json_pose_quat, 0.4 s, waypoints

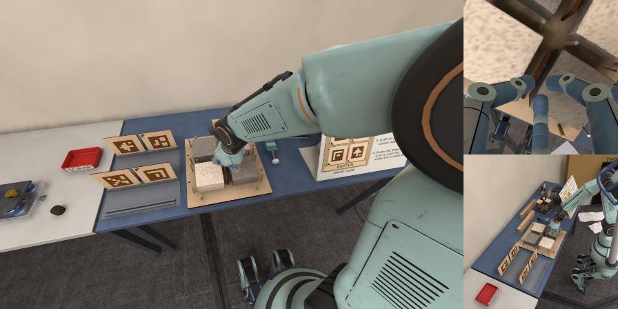R 398 140 113, 27 5 -96, 2 -100 -4, 15, tips 0 -16 146, 13 8 147, -13 8 146. Base. Head -12 53. Camera 49 195 627, 60 -12 -79, -20 -98 0
{"arm": {"position": [0.398, 0.140, 0.113], "rotation": [0.022, -0.990, -0.005, -0.139], "gripper": 0.015, "thumb": [0.000, -0.016, 0.146], "index": [0.013, 0.008, 0.147], "middle": [-0.013, 0.008, 0.146]}, "base": [0.000, 0.000, 0.000], "head": [-0.201, 0.918]}

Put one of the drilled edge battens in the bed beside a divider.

{"arm": {"position": [0.432, 0.124, 0.148], "rotation": [0.015, -0.986, -0.063, -0.151], "gripper": 0.072, "thumb": [0.000, -0.044, 0.146], "index": [0.038, 0.022, 0.147], "middle": [-0.038, 0.022, 0.146]}, "head": [-0.204, 0.917]}
